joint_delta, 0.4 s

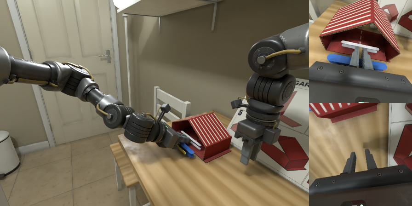R joints 100 17 -113 84 -71 12 91, 581 -165 68, 0 0 -100, 91 -41 0, 26. L joints 71 27 -110 109 10 -60 -93, 597 43 34, 81 -36 -47, -41 -91 0, 9. Torso joints 680. Camera 139 -163 374, 74 56 -37, 61 -79 1

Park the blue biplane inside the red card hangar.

R500500500500500500500500 L496454548384413570553491
